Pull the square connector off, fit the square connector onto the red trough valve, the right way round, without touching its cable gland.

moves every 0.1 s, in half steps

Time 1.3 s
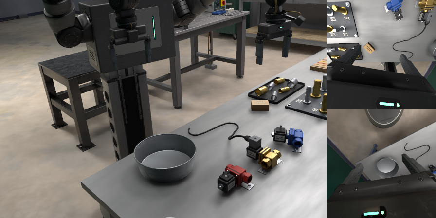C526 R469577498500600500589500547110e414470501 L591585510500600500412500453110e591502571

hold
B502500505
B508500519
R502500500 L502500500 B516501538
L506504500 B523501553
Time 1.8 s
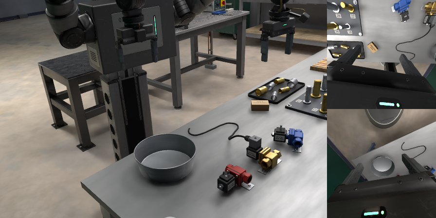C526 R478576496500600500585500553110e421470496 L598584517500600500415500447110e594502576

R510502498 B527501560
B527501561
B524501557
B519501546
B512501528
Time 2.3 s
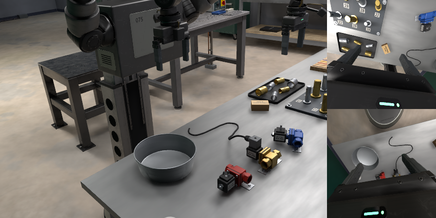C526 R505577492500600500573500569110e449470480 L619585537500600500427500431110e602502595

hold
R494498500 L495496497
hold
hold
hold
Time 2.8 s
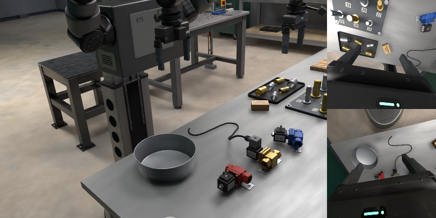C526 R505576492500600500572500569110e452470479 L618585537500600500428500431110e602502596

hold
hold
hold
R505506495502512501460e510512481
R516512490503526503460e519528460
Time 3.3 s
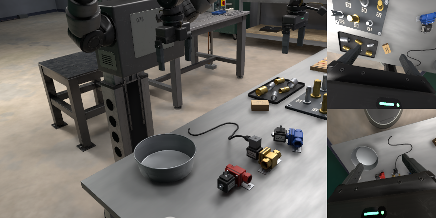C526 R506577492499600501576500565103e452471478 L618585537500600500428500431110e602502596

R532522480507548504460e532548438
R543530473510568506460e538554439
R550536467512580505500e538554447
R553538466513584503500e534554453
R556538468515586501500e525554451
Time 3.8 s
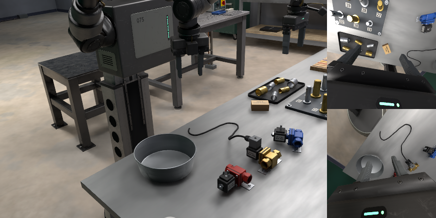C526 R518585484499599512600500507056e461484464 L619585537500600500428500431110e602502596

R558540467514588499500
R559540465513588495500
R561538462513588493500
R561536462512588491500
R561538462510588489500
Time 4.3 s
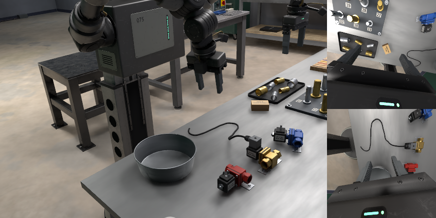C526 R533596475516597519575501434056e465499451 L619585537500600500428500431110e602502596

R563538462509588487500e509548471
R564536459507588486500e513544478
R562536458504588484500e519542485
R561536456502588483500e529540493
R561536454500588484500
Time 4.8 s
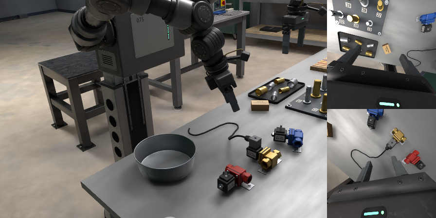C526 R549606464536593502505500400056e470511446 L619585537500600500428500431110e602502596

R559536455498586484500
R553540456494586485500
R548542461492582485500
R539542468491574488500e576536541
R529540474491564490500e568532543
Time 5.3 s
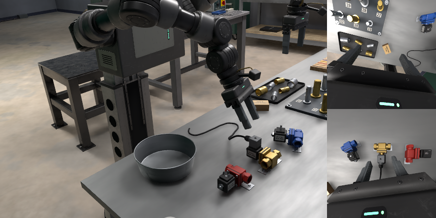C526 R561617453537588471438500421056e486521452 L619585537500600500428500431110e602502596

R518536483494544493500
R512534489495524497500
R505526495
R501518498498502499500
hold
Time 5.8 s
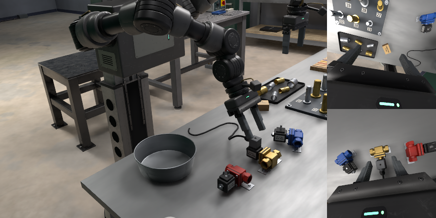C526 R563624451534587463426500432056e494528457 L619585537500600500428500431110e602502596

hold
hold
hold
R501508504
R502516510
R505528511
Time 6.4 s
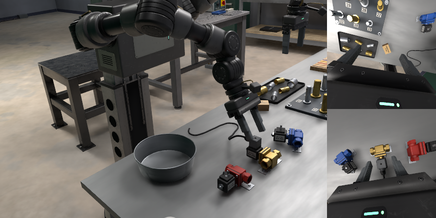C526 R564626452534586463426500432056e495529457 L619585537500600500428500431110e602502596

R505534511
R502534508
R500526502
R500516498
R498510500
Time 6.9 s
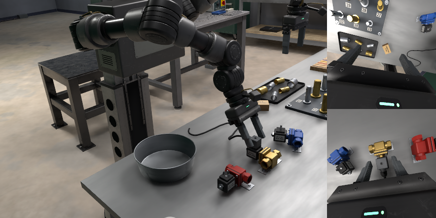C526 R564633453534586463426500432056e497535457 L619585537500600500428500431110e602502596

hold
hold
hold
R500500500500502500460
R500500500500502500460
R500500500500500500460
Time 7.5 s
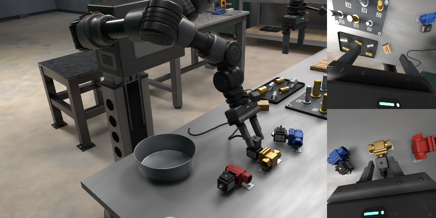C526 R564633454534586463426500433037e497535458 L619585537500600500428500431110e602502596

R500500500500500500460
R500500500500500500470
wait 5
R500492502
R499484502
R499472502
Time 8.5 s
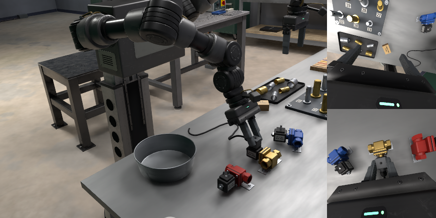C526 R564633453533587463426500433027e497535457 L619585537500600500428500431110e602502596

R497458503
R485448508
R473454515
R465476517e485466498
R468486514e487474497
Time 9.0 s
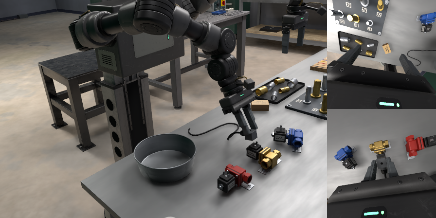C526 R559623456534586463426500433028e493527457 L618585537500600500428500431110e602502596

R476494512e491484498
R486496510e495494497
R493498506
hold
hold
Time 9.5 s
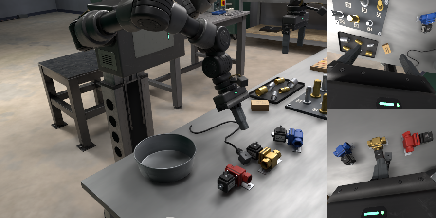C526 R556622458534586463426500433000e492525456 L619585537500600500428500431110e602502596

hold
hold
R500504492507504504500
R503512481515508513500
R506524466524512521500
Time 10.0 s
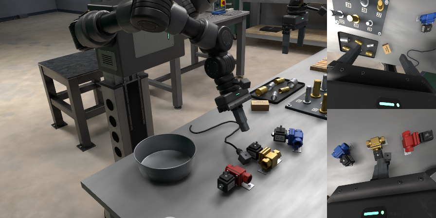C526 R556624456529589466424500435000e492526455 L619585537500600500428500431110e602502596

R509530454533516527500
R510532450540520529500
R509534454540520529500
R508546467532516521500
R507558478524512515500
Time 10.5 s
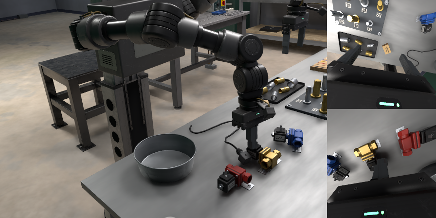C526 R559633445503600494415500447000e499540459 L619585537500600500428500431110e602502596

R503564487512506507500
R501558496
R500546498
R498532500
R495518505
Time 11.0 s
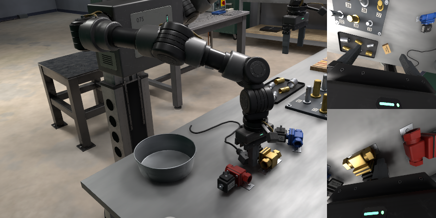C526 R559646443500600500414500449000e504552464 L619585537500600500428500431110e602502596

R491506513
R487500515502490500500
R487500515502476500500
R487500514500468500500
R487500514500466500500e488494484
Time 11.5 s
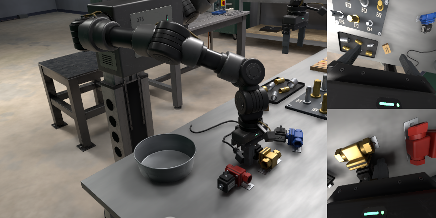C526 R556647447500600500421500438000e501550460 L619585537500600500428500431110e602502596

R485500514500464500500e485498481
R485500514500464500500e485498483
R484500510500468500500
R486498510500472500500
R495486503500482500500
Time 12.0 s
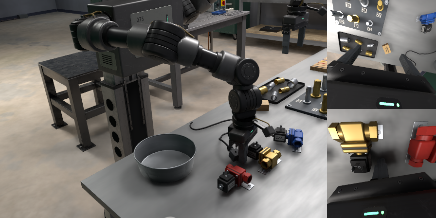C526 R552647450500600500443500418000e498548456 L619585537500600500428500431110e602502596

R503470497500492500500
R505454497497498497500
R504446499496500493500
R500446500490500484500
R494456501484500477540
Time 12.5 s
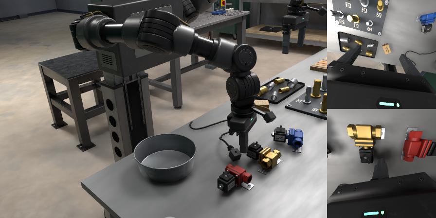C526 R553637450506600496446500416000e493540453 L619585537500600500428500431110e602502596

R493466506486500475540
R495474505489500480540
R497484503493500487540
R498490500494500493537
R499496502497500497500
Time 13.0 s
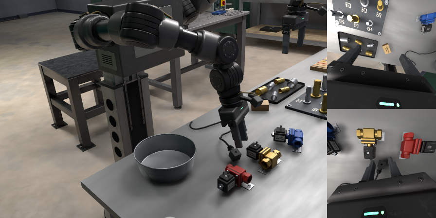C526 R552631450521597486446500416044e485535447 L619585537500600500428500431110e602502596

hold
hold
hold
hold
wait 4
R495506503505514505490
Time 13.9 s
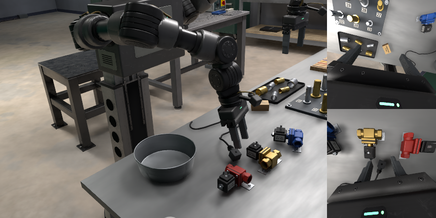C526 R552630451522597486446500416052e485534447 L619585537500600500428500431110e602502596

R491512506511528512500
R488518511515540519500
R487520514517548520500
R487522515521550519500
R487522515523548517500
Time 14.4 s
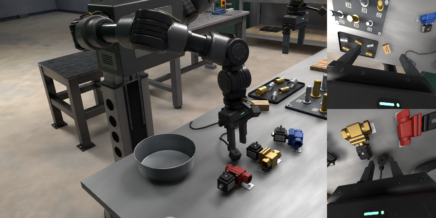C526 R549635453504600495420500440042e491540451 L619585537500600500428500431110e602502596

R489530515519536512500
R492538510512522507500
R495542505505510503500
R499540502
R500528502
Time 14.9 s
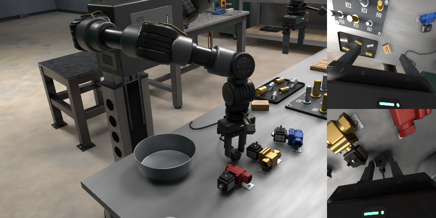C526 R547644456498600505410500456042e493549452 L619585537500600500428500431110e602502596

R500518502
R500506500
hold
hold
R500500500500500500460
R500500500500500500460
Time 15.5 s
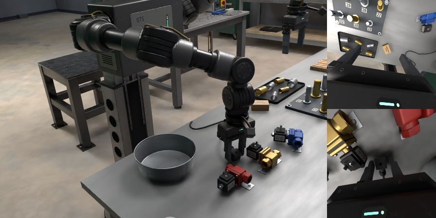C526 R548646456498600505410500456042e494550452 L619585537500600500428500431110e602502596

R500500500500500500460
R500500500500500500465
hold
hold
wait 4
R498484500
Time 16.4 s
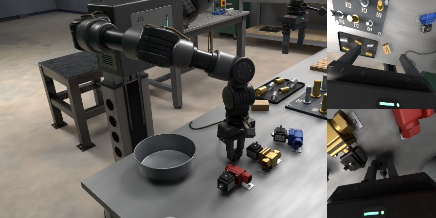C526 R548646456498600505410500456028e494551452 L619585537500600500428500431110e602502596

R498468500500498500500
R499444496498490499500
R496430491496476499500e489436497
R490428478493452496500
R485438465492434494500
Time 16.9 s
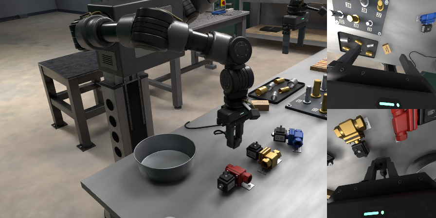C526 R546631453500600500424500435028e491539451 L619585537500600500428500431110e602502596

R481454449492424492500
R477466440493422489500
R474478436495422487500
R473484434497422486500
R473490434497422486500e438494464
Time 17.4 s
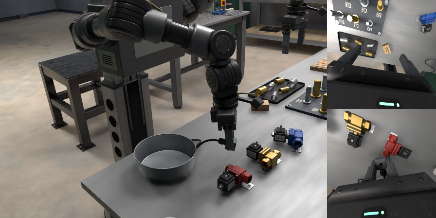C526 R540624437511599499483500401028e478529444 L619585537500600500428500431110e602502596

R474494436499424486500e440504465
R474498438501424485500e445512468
R475504440503424487500e456522474
R476506444503430489500e468530479
R478506452504438491500e480526486
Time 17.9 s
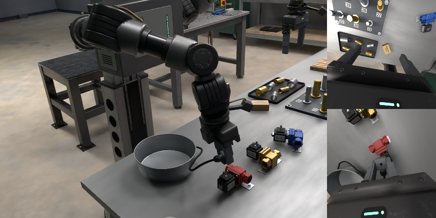C526 R534625422520597511546500411028e465533436 L619585537500600500428500431110e602502596

R483504463504452493500e494522493
R485504473502462493500e501516498
R491502482501474496500e506512500
R493502489500484498500e507502502
Re507502502
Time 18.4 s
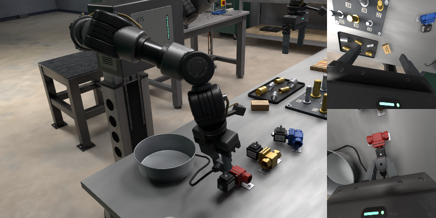C526 R531626416520596518567500426028e465536435 L619585537500600500428500431110e602502596

R498500500500498500500
R500498500
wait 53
R500500500
R503504505
R509508510
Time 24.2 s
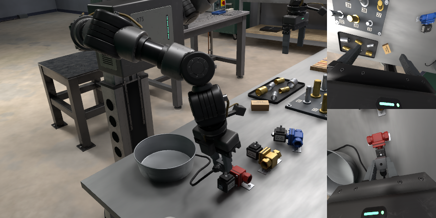C526 R532626417520596518567500426028e465536435 L619585537500600500428500431110e602502596

R514516515
R515520517
R511520512
R505514505
R500512502
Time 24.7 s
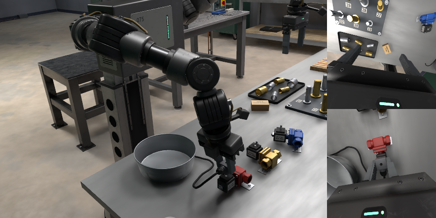C526 R534630419520596518567500426028e468539436 L619585537500600500428500431110e602502596

R498510500499498502500
R500508500
R502506500
R500506500
R498508500
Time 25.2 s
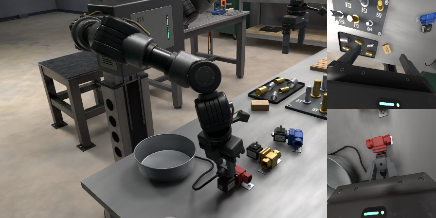C526 R534632419519597518568500427028e469540436 L619585537500600500428500431110e602502596

hold
hold
hold
R500512500
R500520500
R500526502
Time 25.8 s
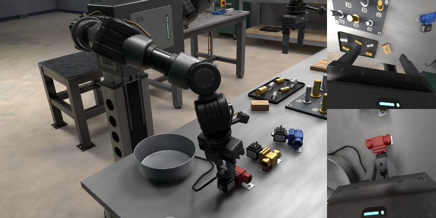C526 R534633419520596518568500427028e469541436 L618585537500600500428500431110e602502596

R500530502
R500532502
R500532502
R500528502
hold
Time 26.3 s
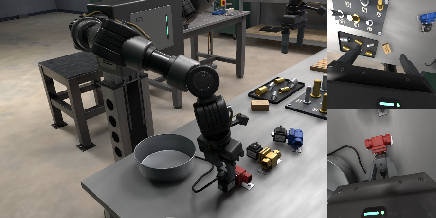C526 R534634419520596518568499427028e469542436 L618585538500600500428500431110e603502596

R500518502
R500510500
R500502500
R498496500
R500494500
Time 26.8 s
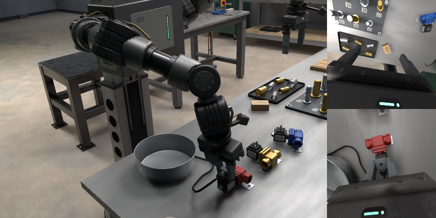C526 R534634419520596518568500427028e469542436 L619585537500600500428500431110e602502596

hold
R500494500
hold
hold
R500494500500502500528
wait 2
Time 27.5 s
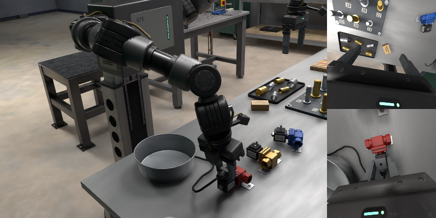C526 R535634419519596518568500426039e469541436 L619585537500600500428500431110e602502596

hold
hold
hold
R498496500
R498482500
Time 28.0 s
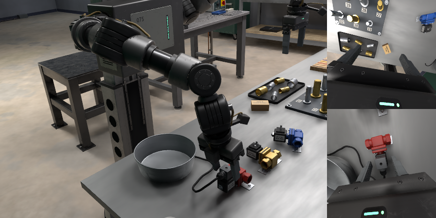C526 R534633419519597518568500426056e469541436 L619585537500600500428500431110e602502596

R500460500
R500438500
R500422502
R500418502
R500426500
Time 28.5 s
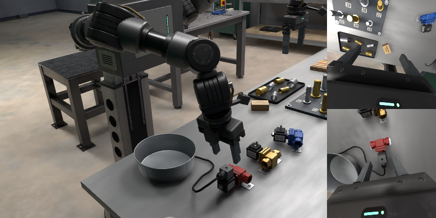C526 R534618419520597517567500426056e467531437 L619585537500600500428500431110e602502596

R500446500
R500464500
R500480500
R500490500
hold
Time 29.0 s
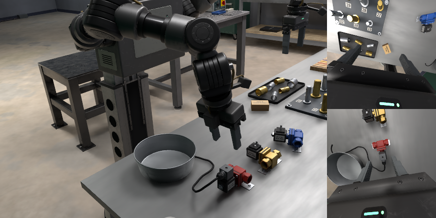C526 R534609419519597518567500426056e466525439 L619585537500600500428500431110e602502596

hold
hold
hold
hold
hold
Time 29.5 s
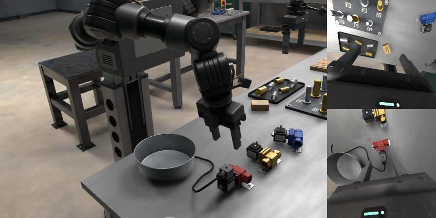C526 R534609419519597518567500426056e467525439 L619585537500600500428500431110e602502596

hold
hold
hold
hold
hold
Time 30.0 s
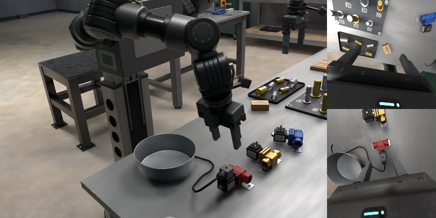C526 R534609419519597518567500426056e467525439 L619585537500600500428500431110e602502596

done
